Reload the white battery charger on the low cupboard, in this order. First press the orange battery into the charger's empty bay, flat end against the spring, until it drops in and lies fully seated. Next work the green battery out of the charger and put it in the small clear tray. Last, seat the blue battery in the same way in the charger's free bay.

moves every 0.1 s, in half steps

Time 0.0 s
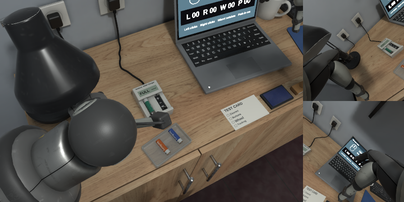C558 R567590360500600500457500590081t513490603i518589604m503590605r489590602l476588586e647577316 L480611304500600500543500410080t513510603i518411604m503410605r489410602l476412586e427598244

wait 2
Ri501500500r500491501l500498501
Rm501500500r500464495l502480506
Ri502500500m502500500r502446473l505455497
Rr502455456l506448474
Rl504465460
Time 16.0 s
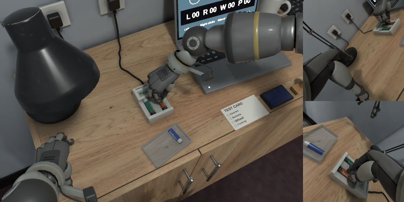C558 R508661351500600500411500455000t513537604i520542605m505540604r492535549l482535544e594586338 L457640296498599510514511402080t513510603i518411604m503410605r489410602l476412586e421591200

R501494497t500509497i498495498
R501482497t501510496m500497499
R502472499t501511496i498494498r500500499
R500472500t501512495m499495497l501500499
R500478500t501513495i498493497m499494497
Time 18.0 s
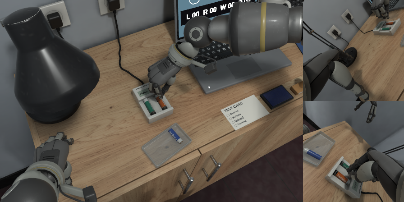C558 R509653350500600500411500455000t513535604i522547607m505540603r492535552l482533547e597582339 L457640296498599511514511402080t513510603i518411604m503410605r489410602l476412586e421591200

Rt497456499i495539498m499495465r500499503
Rt500466497i492531495m501503470l500499502
Rt501477496i495516496
Rt501490498i496510497m501503494r500500501l500500501
Ri498506498m501501498l500500501
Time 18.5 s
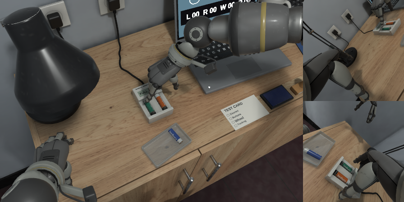C558 R509653350500600500411500455057t513491603i515584606m505537563r492534555l482532549e597582339 L457640296498599511514511402080t513510603i518411604m503410605r489410602l476412586e421591200

hold
hold
hold
Lt512493502i500495498m500498500
Lt538470498i502485492m500488498r499495498l499499499
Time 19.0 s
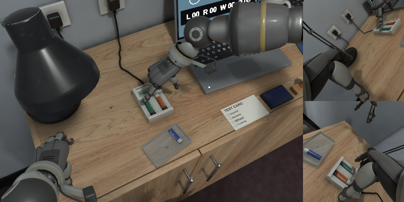C558 R509653350500600500411500455061t512489603i513589604m505537563r492534555l482533550e597582339 L457640296498599511514511402080t515510604i518410604m503410605r489410602l476412586e421591200

Lt550444484i503478487m500477493r498486494l497497498
Lt537426467i504475481m500468485r497474485l494491493
Lt504428460i503482485m500477487r497479487l491484486
Lt484451470i502490490m500487490r498483486l493488489
Lt484478488i501496495m500494494l495492492
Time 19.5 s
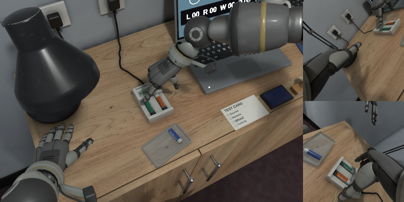C558 R509653350500600500411500455061t512489603i513589604m505537563r492534555l482533550e597582339 L457640296498599511514511402028t559421565i522384587m503377591r486384587l469400576e421591200

Lt490495500i498505504m500501501r499496496
Lt496509508i493528518m500529515r500515511l499503503
Lt490521511i492555520m500572507r502554517l504532515
Lt482533508i495563512m502581478r505581492l511562503
Lt472539497i499549502m502557461r506568462l513563476
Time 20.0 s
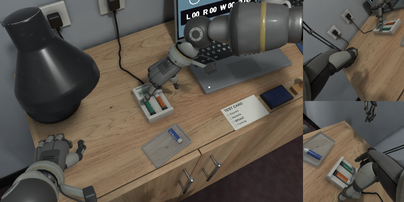C558 R509653350500600500411500455061t512489603i513589604m505537563r492534555l482533550e597582339 L457640296498599511514511402000t541433574i513432608m503441598r488431600l473429588e421591200

Lt479528494m502523468r503536459l508540464
Lt487517495m501505487
Li500504499m500502494l503500489
Rt500506501i500499500 Lt498502499i500502499m500500496r500500496l501499496
R498502501t500509500i499496501 L501500502500504500500t499502499i500502499
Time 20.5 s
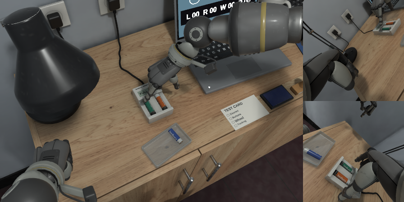C558 R509653350500600500411500455060t512490603i513589604m505537563r492534555l482533550e597582339 L457640296498599511514511402000t520462568i514458605m505464564r491467558l481468551e421591200

R496504499t500511496i499492501 L501500504500508500500t499501499
R491508497498500501500t500512490i500490496 L507504515504516501500i500499500l500500499
R484510495t500511488i500489492e484506501 L512508526509524501500t499500500i500499500
R479514494497498503500t500511490i500490488e479508500 L521512540515530500500t499500500i500499500
R477516495497500503500t501510495i501491490 L528514548518532498500
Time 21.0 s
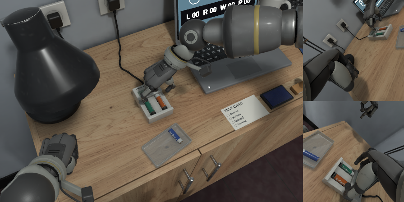C558 R506655349499600499411499454036t513507594i513575599m505537563r492534555l482533550e593584339 L459641300500599515500515401000t519463568i515461604m505463563r491466556l481467550e421593202

R477518495496500501500t501510498i501491494 L531516551518532497500i500499500
R477518493496500501500t501510499i501490498 L531516553518532497500i500499500
R481516493497500503500t501509500i501490500 L530516556520532496500
R486512496497500503500t500504500i500497500 L529518554519532494500i499497501
R491510499t499498499i500498499m500500499 L529518554518532492500
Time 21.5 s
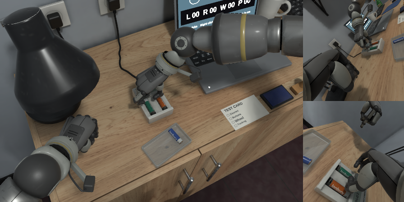C558 R500660348497600495411495454014t514522591i514560592m505537563r492534555l482533550e588589338 L468646315510595531471532410000t518463568i515462604m505463563r491466556l481467550e422600213

R496508499t499492500i500499500m500499500 L529516554517532493500
Rt500496500i501495500 L525514547512526492500e495474564
R500502500t501502500 L518510536506516492500
R500502500 L513508529501512491500
R500504500t501505500i500499500m500501500 L515510529500512492500
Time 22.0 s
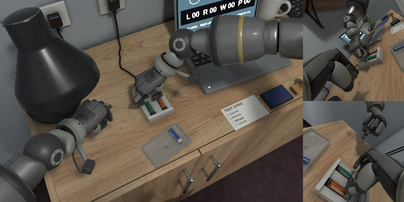C558 R499661348497600495411495454014t514520591i515556592m505536563r492534555l482533550e587590338 L475650328526589536454545423000t518463568i515461604m505463563r491466556l481467550e422597228

Rt500501500i500499500 L522514543496512487500
Rt500503499i500495498m500500499r500500499l501500499 L531520559488514476500
R500500500t500500499i499500500m499500500r500500501l501500500 L536520568483514472500
Rt500501500i500499500m499500500 L536520568481512472500
Rt500501501i499502501m500500501r500500501 L536520568481512472500
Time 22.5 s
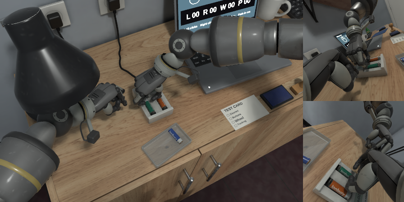C558 R499662348497600495411495454010t514522590i515554591m505536562r492534555l482532550e587590338 L484654344548585522454545423000t518463568i515461604m505463563r491466556l481467550e433612244

Ri500501500 L536522568479512473500
L532520561481510479500
L523514547484508484500
L515508527491504490500
L508502512497502497500i500498501
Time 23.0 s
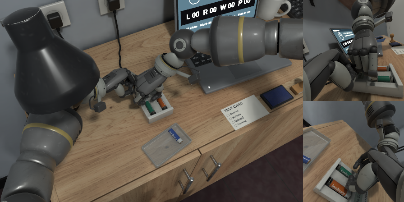C558 R500662348497600495411495455009t514524591i515555591m505536563r492534556l483532549e588590338 L492658357565576504456542421000t518463567i515461604m505463563r491466556l481467550e449617263

Rl500501501 Li500498501
hold
hold
hold
hold
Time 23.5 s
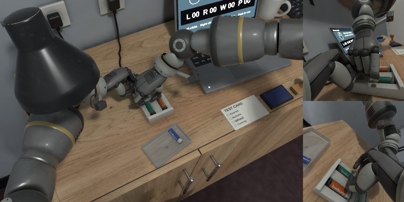C558 R499662348497600495411495454009t514524591i515555591m505536563r492534556l482533550e587590338 L493658357565576504455542421000t518463567i515460605m505463563r491466556l481467550e450617264

hold
hold
hold
R500502500 L499508498
R500506500 L499514498
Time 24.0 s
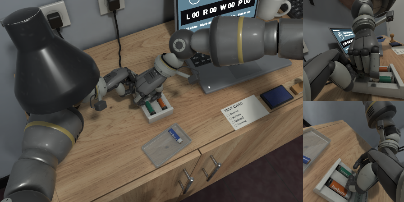C558 R499662348497600495411495454009t514524591i515555591m505536563r492534556l482533550e587590338 L492659357564576504455542421000t518463567i515460605m505463563r491466556l481467550e450617264

R500510500 L500516500
R500512500 L500514500
R500514500 L500512500
R500514500 L500516500
R500514500 L500520500
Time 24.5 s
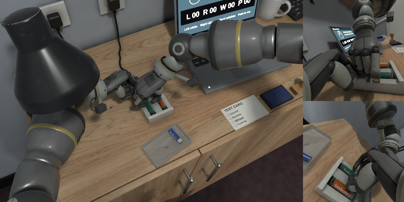C558 R499665347497600495411495454009t514524591i515555591m505536563r492534556l482533550e587592337 L492661357565576504456542421000t518463567i515460605m505463563r491466556l481467550e452618264

R501512502 L500522500
R501516502
R501518502 L502522499
Rt500504500i500497500 Li499500500
R503518503t500505500i500495500
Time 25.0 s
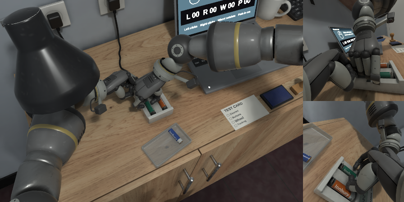C558 R499665347497600495411495455009t514524590i515555591m505536563r492534556l482533550e586593337 L492661357565576505456543421000t518463567i515460605m505463563r491466556l481467550e452619265

Rt500499500 Li499500500
Ri500495500 Li499500500
Ri500495500
Ri501495500
Ri501495500
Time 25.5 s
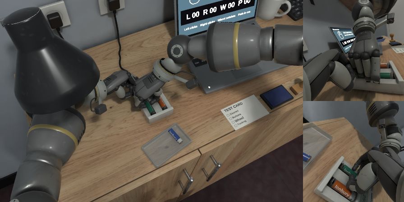C558 R499666347498600496411496454004t514525590i515548592m505536563r492534556l482533550e586593337 L492661357565575505456543421000t518463567i514460605m505463563r491466556l481467550e452619264

Rt501503499i501496498m500500499
Rt502512495i502489493m500500498r500500498l500500498
Rt503519490i504483487m500500497
Rt503521488i504481484r500500497 Li499500500
Rt503522488i504479484m500500497l500500498
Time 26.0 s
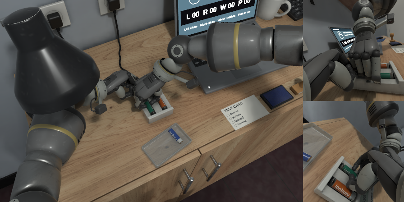C558 R499666347497600495411495454004t514526590i516548592m505536560r492534554l482533549e586593337 L492661357565576505456543421000t518463567i514460605m505463563r491466556l481467550e452619264

Rm500500497r500500498
Rt503522487r500500498l501500498
Rm500500497r500500498l501500498
hold
Rm500500497r500500498l500500498
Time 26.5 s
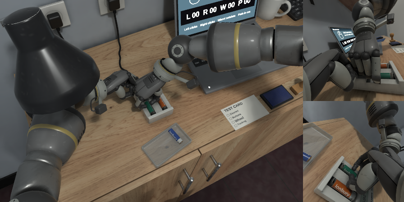C558 R499666347497600495411495454004t514526591i516548592m505536556r492534551l483533546e586593337 L492661357565576505456543421000t518463567i514460605m505463563r491466556l481467550e452619264

hold
hold
R503510501m500501498r499501498l500501498
R503506501
R504504499
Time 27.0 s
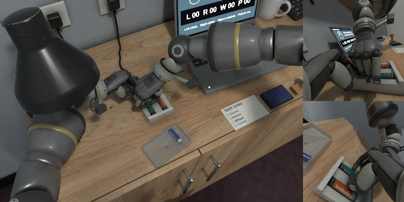C558 R499666347497600495411495455004t514526591i516548592m505537553r492534548l482534543e586593337 L492661357565576505456543421000t518463567i514460604m505463563r491466556l481467550e452619264

R504502499
R504500499r500501499l500501500
R503498497
R502496499 Li499499500
R502496499
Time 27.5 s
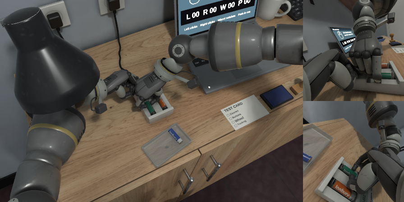C558 R499665347497600495411495455004t514527591i516548593m505537553r491535547l482535543e587593337 L493661357565576504456543421000t518463567i515461604m505463563r491466556l481467550e452619264

R502494499e501488504 Li499498500
R502494499
R502496499
R500494500
hold
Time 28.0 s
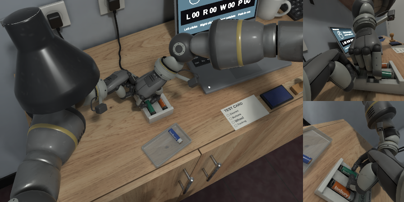C558 R499663347497600495411495455004t513526592i516548593m505537553r491535547l482535543e587591338 L493661357565576505456543421000t518463568i515461604m505463563r491466556l481467550e452619264

Li499497500
hold
Li499496501
Rt504517490i503483488r500501500
R500502500t501506497i501494497r500501500 Li498495501
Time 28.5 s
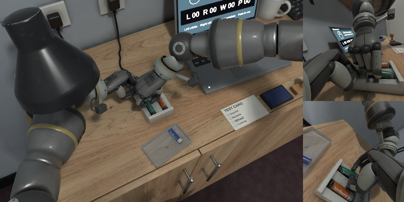C558 R499663347497600495411495454004t513526592i516548593m505537553r492535547l482535543e587590338 L493661357565576505456543421000t518463568i515461604m505463563r491466556l481467550e452619264

R500500500t500499500i500501500r500499500
Rr500499500 Li498494501
Rt500498500
Ri499505500m500499503r500500502l500499501 Li498493501
Rt501495499i499507499m500500505r500499505l501498503
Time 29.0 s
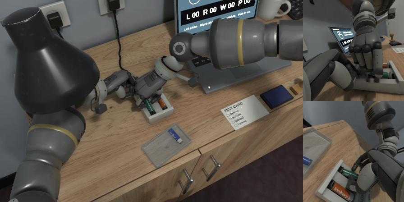C558 R500663346497600495411495454006t513525591i516549593m505537553r492535548l482535543e587590338 L492661357565576504456543421000t518463568i515460604m505463563r491466556l481467550e452619264

Rt501497499m500500506l500499502 Li498493501
Rt501499499m500500505l500499504 Li498492502
Rm500500505r500500502l500499503
Rr500500502l500499503 Li497491502
R499504504m500500502l501499502
